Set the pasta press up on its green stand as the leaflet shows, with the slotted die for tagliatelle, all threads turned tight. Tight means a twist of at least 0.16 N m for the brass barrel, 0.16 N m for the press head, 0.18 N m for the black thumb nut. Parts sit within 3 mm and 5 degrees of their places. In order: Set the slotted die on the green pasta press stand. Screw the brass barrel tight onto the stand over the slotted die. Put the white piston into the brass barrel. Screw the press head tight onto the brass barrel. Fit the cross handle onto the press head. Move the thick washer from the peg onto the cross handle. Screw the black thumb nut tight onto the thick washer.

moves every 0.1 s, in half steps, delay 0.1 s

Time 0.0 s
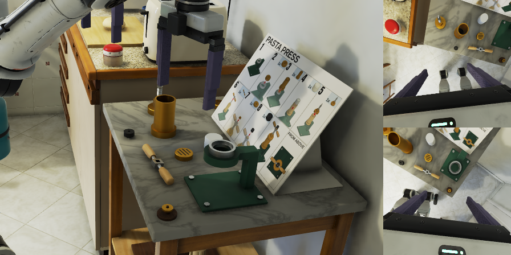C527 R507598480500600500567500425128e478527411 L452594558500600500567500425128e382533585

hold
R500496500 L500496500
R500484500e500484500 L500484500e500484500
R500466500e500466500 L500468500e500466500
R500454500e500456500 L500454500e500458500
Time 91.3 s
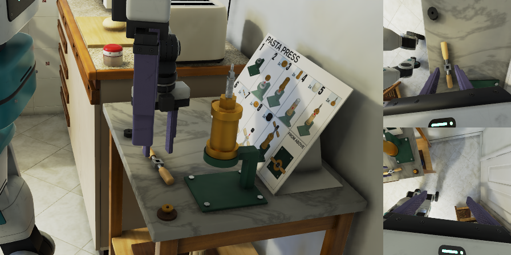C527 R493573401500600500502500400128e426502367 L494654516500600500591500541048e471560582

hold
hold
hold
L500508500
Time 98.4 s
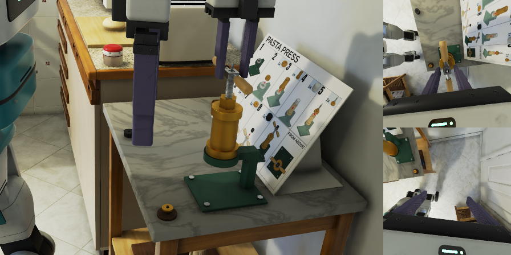C527 R493573401500600500502500400128e426502368 L530590492500600500595500532042e479532546

L495450497500490500500
L488440491500478500506
L474452475500458500500
L455476457500438500500e490472491
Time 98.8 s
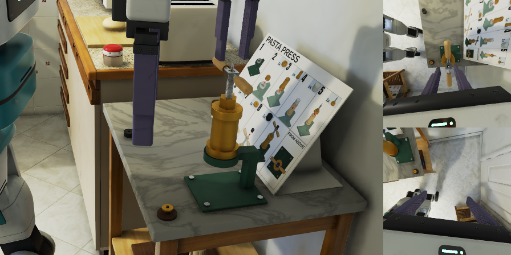C527 R493573401500600500502500400128e426502368 L527579489500600500587500549048e477526543

L440510452501422498500e493476502
L432542451500414500500e498492508
L433574462499434502500
L441598474500464500500
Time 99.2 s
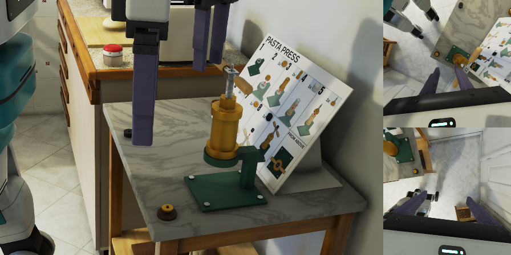C527 R493573401500600500503500400128e426502367 L513587479500600501547499588048e476524544

L454614478498484499500
L467618477
L476620473
L481620468
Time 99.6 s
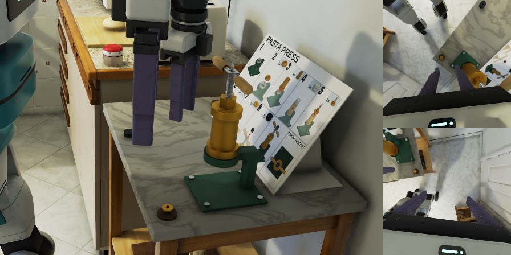C527 R493573401500600500502500400128e426502367 L505613474500600500541500591048e479535544

L487620472
L491616477
L494606484
L497592489
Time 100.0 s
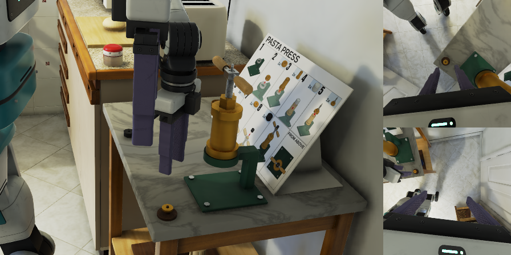C527 R493573401500600500502500400128e426502367 L502639469500600500541500591048e481549537

L498576493
L501560498
L500540500
L500524500
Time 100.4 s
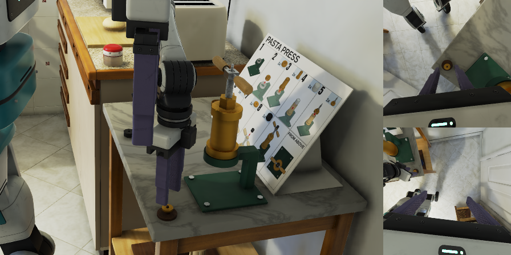C527 R493573401500600500502500400128e426502367 L502653468500600500541500591048e480558534

L500510500
hold
hold
L500500500
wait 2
L500510500
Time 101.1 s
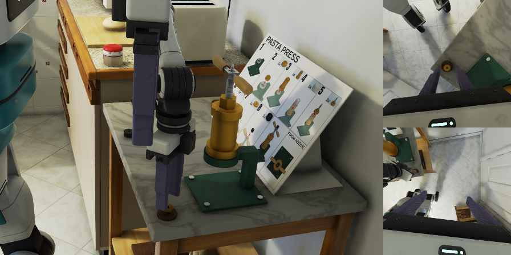C527 R493573401500600500502500400128e426502367 L502654468500600500541500591048e480558534

L500520500
L500522500
L500518500502500501492
L500510500
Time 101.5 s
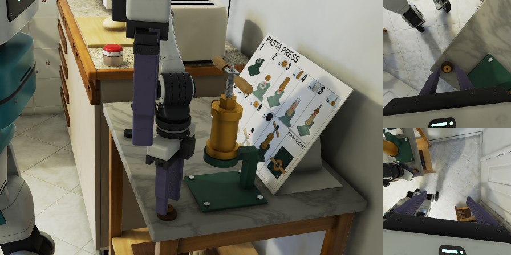C527 R493573401500600500502500400128e426502367 L502658468500600500541500591048e479561533

L498506499
L500502500
L500500500498500499492
hold
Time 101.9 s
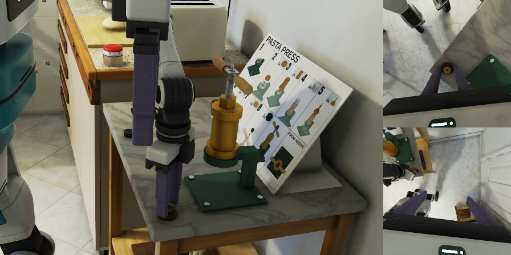C527 R493573401500600500502500400128e426502367 L502659468500600500541500591032e479562533

L500500500500500500492
hold
L500500500500500500492
L500500500
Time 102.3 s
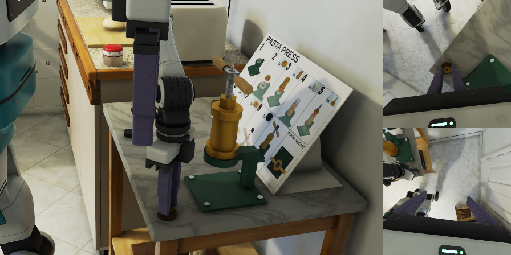C527 R493573401500600500502500400128e426502367 L502659468500600500541500591023e479562533

hold
hold
L500488500500500500492
L501470502
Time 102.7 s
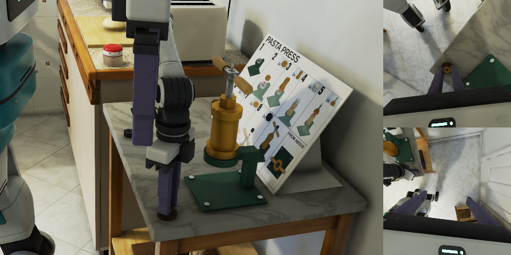C527 R493573401500600500502500400128e426502367 L502658468500600500541500591023e479561533

L506446510
L511424521e508444525
Re500500500 L517404531501498502500e507436537
L521392538501496502500
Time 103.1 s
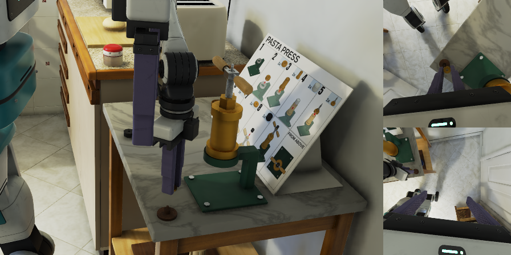C527 R493573401500600500503500400128e426502367 L505642472501600500541500591023e481550539

L521388538499486502500
L520386536499476502500
L519384532502470501500
L522384528502466501500
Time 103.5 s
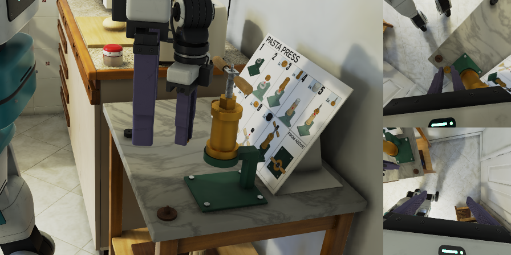C527 R493573401500600500502500400128e426502367 L509616480500600500525500597023e480536549

L522386526502462501500
L526386525502462501500
L535390524500464500500
L542400523500466500500
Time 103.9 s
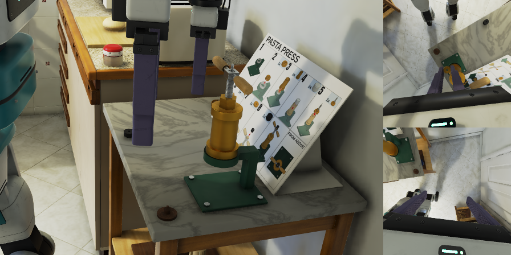C527 R493573401500600500502500400128e426502367 L515591486500600500497500600023e476524550

L552424524500472500500
L560452524500480500500
L555486520502486499500
L543512517502490499500
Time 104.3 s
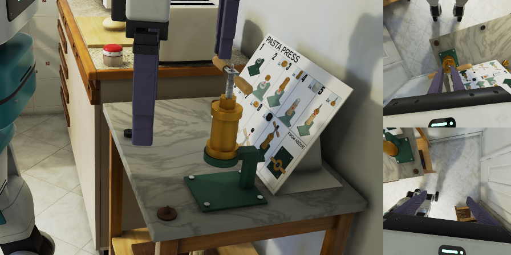C527 R493573401500600500502500400128e426502367 L527579491499600500480500598023e476522545

L524522510501494498500
L507518504
L502508501
hold
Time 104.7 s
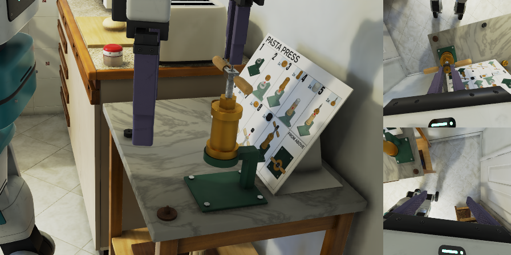C527 R493573401500600500503500400128e426502367 L530582492500600500477500597023e476524544

hold
hold
hold
L498504499500492500500
L498508499500484500500
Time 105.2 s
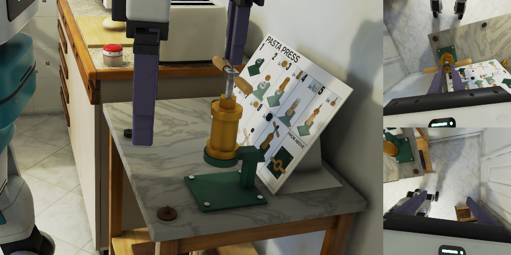C527 R493573401500600500502500400128e426502367 L530583492500600500474500597023e476524544

L499508502500474500500
L500506500500466500500
L500504500500466500500
L500506500500468500500
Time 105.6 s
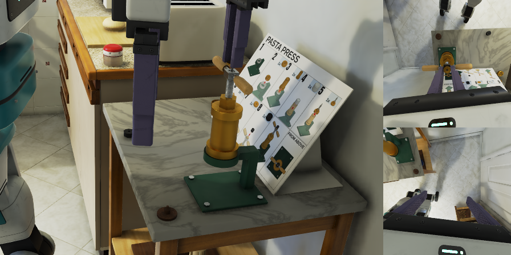C527 R493573401500600500502500400128e426502367 L530584492500600500453500588023e476524545

L500504500500480500500
hold
hold
L500504500500500500500
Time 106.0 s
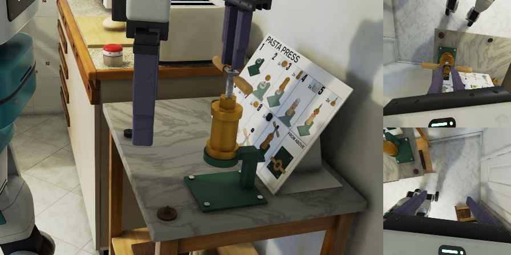C527 R493573401500600500502500400128e426502367 L530585492500600500445500584023e476524545

L500510500
L500512500
L500510500500500500519
hold
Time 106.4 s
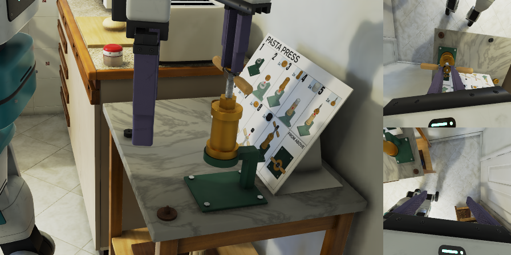C527 R493573401500600500502500400128e426502367 L530587492500600500445500584023e477525545

L500502500
hold
hold
hold
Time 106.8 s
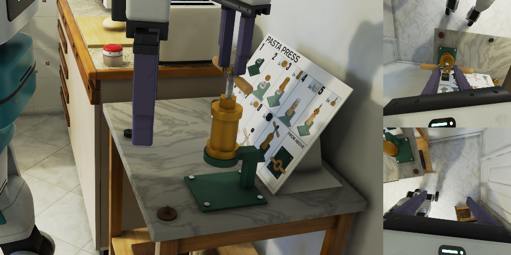C527 R493573401500600500502500400128e426502367 L530587492500600500445500584042e477525545

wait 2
L500488500
L499474502
L492460508
L480456520500500500511
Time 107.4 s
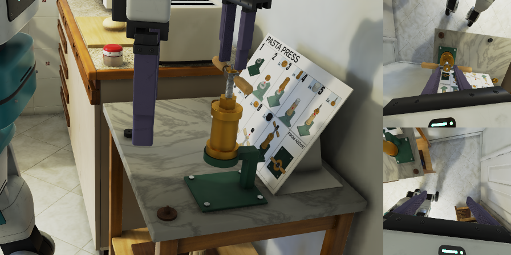C527 R493573401500600500502500400128e426502367 L529582493500600500445500584042e476523546

L461468539e483466560
L442488557
L429518566
L423544567
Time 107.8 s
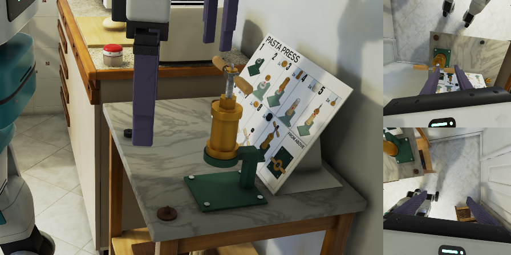C527 R493573401500600500502500400128e426502367 L517580504501600500445501583053e471517564

L424564561499496502500
L430576556499490502500
L433584551501486504500
L438588548501482504500
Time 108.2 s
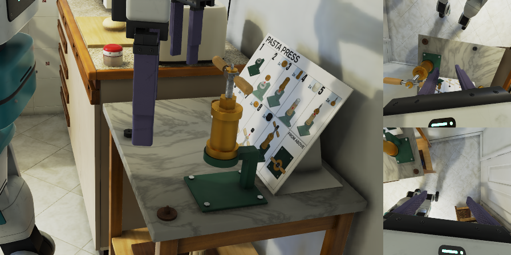C527 R493573401500600500502500400128e426502367 L500598518501600500438500579053e465522583

L444592548499478502500
L447594546500476500500
L449594547500474500500e478532544
L452592550499474502500e477534540
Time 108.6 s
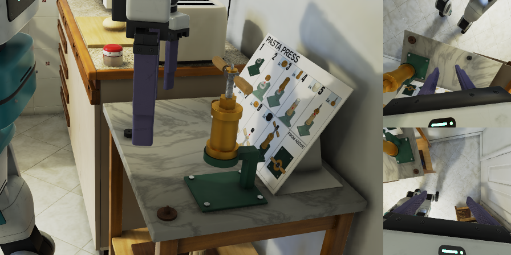C527 R493573401500600500503500400128e426502367 L488619529501600500424501565053e460530594

L453592554499474502500e472540544
L456590559500474500500e468544543
L457586561500476500500e464542542
L460580560500480500500e457552545
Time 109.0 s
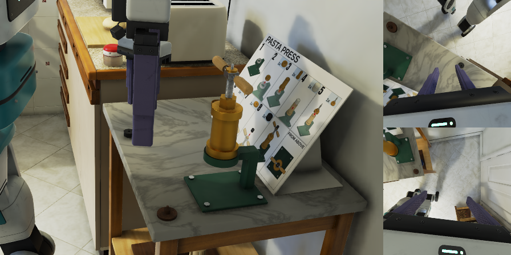C527 R493573401500600500503500400128e426502367 L479637540500600499414500551053e453539604

L467568556502484501500e457558540
L473558549502488501500e458548535
L482548539500490500500e464538526
L489540526500494500500e478524513
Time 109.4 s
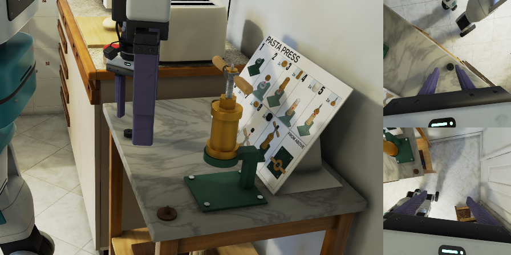C527 R493573401500600500503500400128e426502367 L473651551500600500409500542053e443550612

L495528513e493516504
L499516504
L500508500500498500500
hold
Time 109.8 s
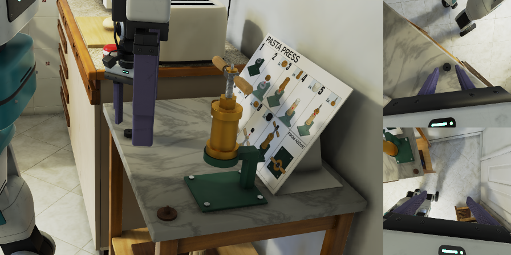C527 R493573401500600500502500400128e426502367 L472655553500600500409500540053e442552612

hold
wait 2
L500508500
L500518500
L500524500
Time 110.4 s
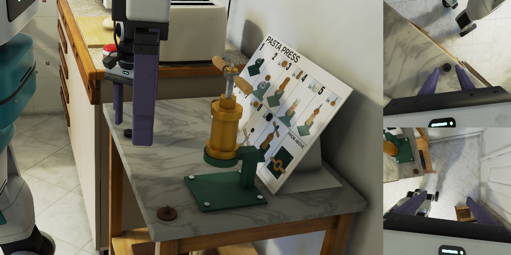C527 R493573401500600500502500400128e426502368 L472656552500600500408500540053e443553612

L500526500
L500522500
L500514500500500500492
L501508498
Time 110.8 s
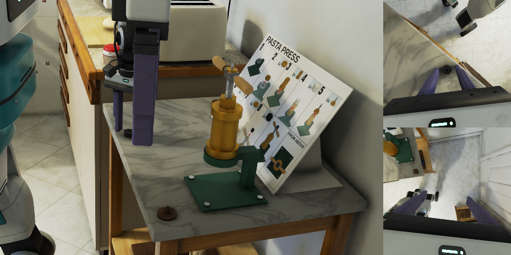C527 R493573401500600500502500400128e426502368 L472662553500600500408500540053e445556611

hold
hold
L500500500500500500492
hold
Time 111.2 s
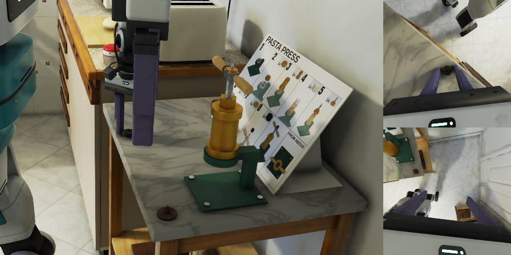C527 R493573401500600500502500400128e426502368 L472662552500600500408500540037e445556611

L500500500500500500492
hold
L500500500500500500492
hold
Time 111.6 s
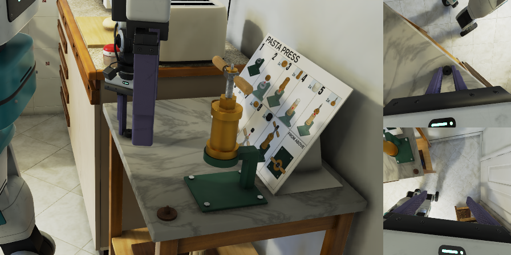C527 R493573401500600500502500400128e426502368 L472662552500600500409500540029e445556611

hold
L501488498
L506472493
L518450480
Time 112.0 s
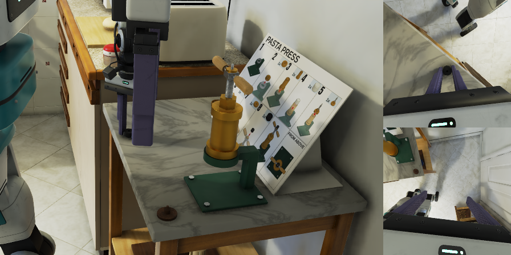C527 R493573401500600500502500400128e426502368 L473659552500600500408500540029e445555611

L528432464
L537418452
L544408443
L545404439
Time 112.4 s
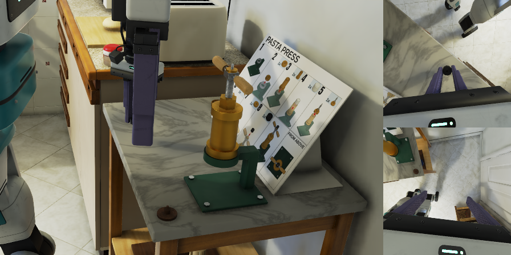C527 R493573401500600500502500400128e426502368 L480644543500600500408500540029e452548606

L545406437
L545406437e544452451
L543404437
L544404435
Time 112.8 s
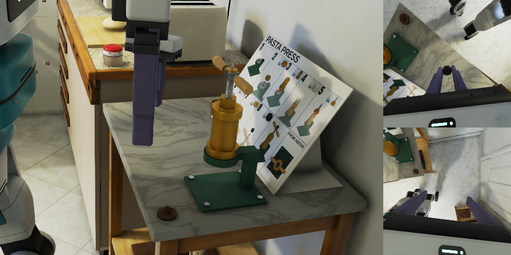C527 R493573401500600500503500400128e426502368 L490622529500600500409500540029e461538595

L546406435
L549408438
L549410436501498498500
L554412435501482498500
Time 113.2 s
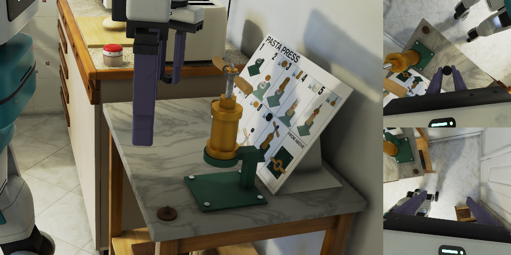C527 R493573401500600500502500400128e426502368 L500601515499600500408499540029e469529581

L558414436500460500500
L565422438498434499500
L573434442499416498500
L575454451501418498500
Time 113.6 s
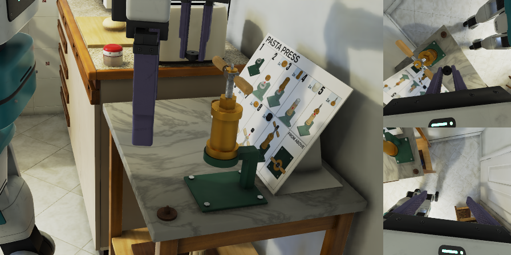C527 R493573401500600500502500400128e426502368 L514583501499600500400499502029e473521561

L573474459501430498500
L561498470501448496500
L548516483501464496500
L528520495499482498500
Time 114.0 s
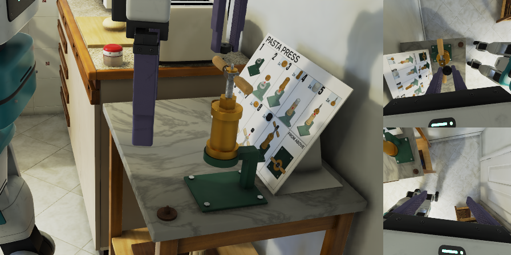C527 R493573401500600500502500400128e426502368 L529579492499600500412500453029e476522544

L510518501499494498500
hold
hold
L500500500
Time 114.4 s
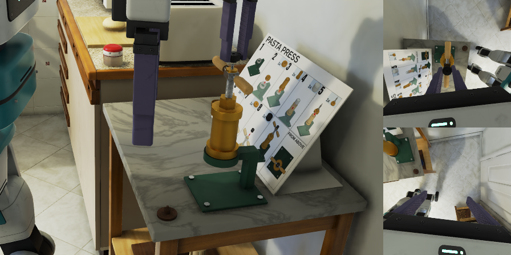C527 R493573401500600500502500400128e426502367 L530581492500600500413500451029e476523544

hold
L500502500
hold
L500500500
hold
L500500500500502500500
L500504500500516500500
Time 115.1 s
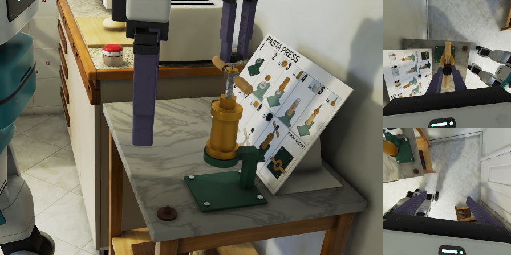C527 R493573401500600500502500400128e426502367 L530582492500600500413500451029e476523544

L500508500500532500500
L500506500500536500500
L500504500500536500500
L500504500500538500500
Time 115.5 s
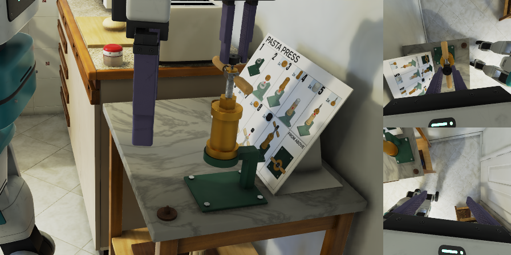C527 R493573401500600500502500400128e426502367 L530583492500600500404500472029e476524545

L500506500500536500500
L500504500500520500500
L500500500500506500500
hold
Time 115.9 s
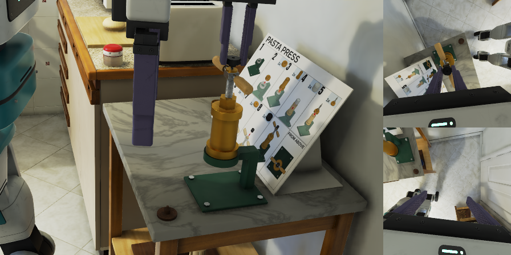C527 R493573401500600500502500400128e426502367 L530584492500600499400500493029e477525545

hold
L500502500
L500504500
L500506500
L500504500500508500500
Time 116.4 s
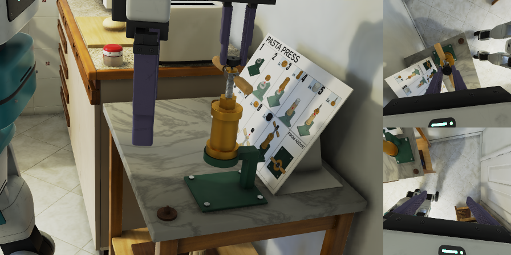C527 R493573401500600500502500400128e426502367 L530584492500600499400500493029e477525545

L500502500502546501500
L499502502500586500500
L499502502500602500500
L499502502500606500500
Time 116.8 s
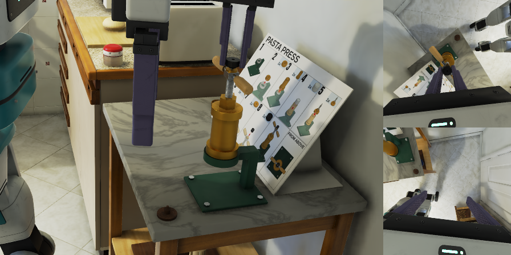C527 R493573401500600500502500400128e426502367 L530584492500600499407500537029e477527545

L499502502500606500500
L499502502500606500500
L500502500500608500500
L500502500500606500500
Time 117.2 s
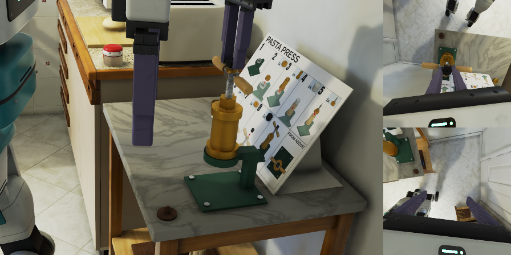C527 R493573401500600500502500400128e426502367 L530584492500600500464500593029e478529545

L500502500500606500500
L500502500500606500500
L500502500500606500500
L500502500500608500500
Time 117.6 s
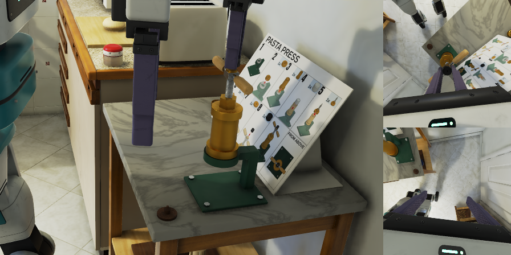C527 R493573401500600500502500400128e426502367 L530585492499600500544500590029e478530545

L500502500500608500500
L500502500500606500500
L500502500500606500500
L500502500500606500500
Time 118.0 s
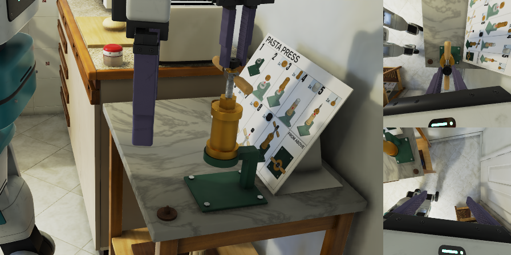C527 R493573401500600500502500400128e426502367 L530585492500600500598500519029e479531545

L500502500500606500500
L500502500500608500500
L500502500500608500500
L498502499500606500500
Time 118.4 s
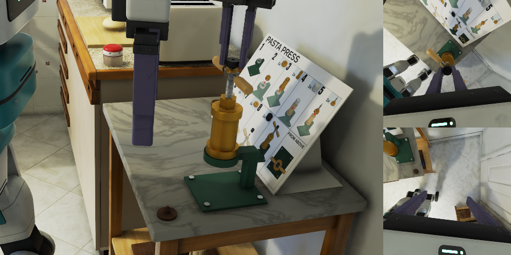C527 R493573401500600500502500400128e426502367 L530585492500600500586500449029e479532545

L498502499500606500500
L498502499500608500500
L498502499500608500500
L498502499500606500500
